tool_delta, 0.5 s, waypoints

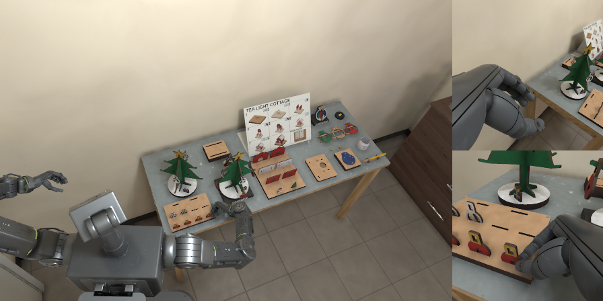R 14 1602 771, -56 80 -23, -37 0 93, 0, tips 13 32 105, 14 45 106, 6 37 57, -9 34 51, -18 33 47. L -593 1217 695, 64 76 -6, -9 0 -100, 27, tips 13 -20 105, 18 -59 106, 4 -59 105, -10 -59 102, -23 -61 92. Base. Camera 2436, 4 80 59, 100 -5 0

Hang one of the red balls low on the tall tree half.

R548540494488502519500t501507498i501493497m500500500r500501499l500500500 L500500500500500500501t500500500i500499499m500500500r500501500l500500500
